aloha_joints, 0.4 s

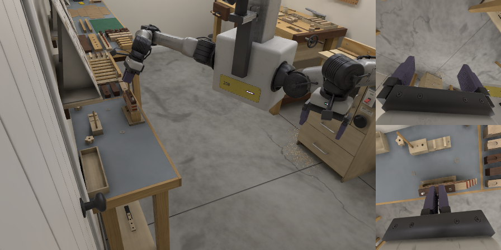R joints 119 92 -106 139 -107 91 -110, 370 -431 195, 43 -20 -88, -42 -91 0, 7. L joints 10 114 12 123 122 -94 35, 322 410 316, 0 0 -100, 0 -100 0, 94. Torso joints 359. Base. Camera 1080 531 784, -62 -52 -59, -65 76 2
[0.178, 1.991, 0.204, 2.153, 2.132, -1.646, 0.611, 1.00, 2.085, 1.614, -1.843, 2.418, -1.868, 1.583, -1.926, 0.07, 0.359, 0.000, 0.000, 0.000]

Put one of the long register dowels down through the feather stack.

[0.178, 1.991, 0.204, 2.153, 2.132, -1.646, 0.611, 1.00, 1.998, 1.634, -1.897, 2.437, -1.976, 1.496, -1.895, 0.00, 0.359, 0.000, 0.000, 0.000]
